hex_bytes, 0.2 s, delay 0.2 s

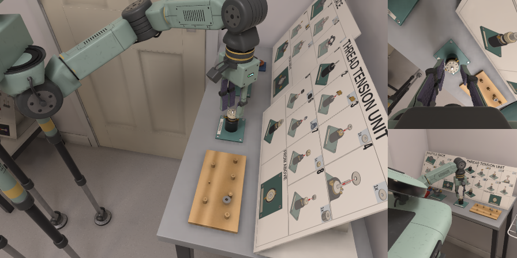R 96 445 533, 0 100 0, 58 0 -82, 36. Camera 529, -1 70 71, 100 2 0

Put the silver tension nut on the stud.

7478C37E07FD802789C2A
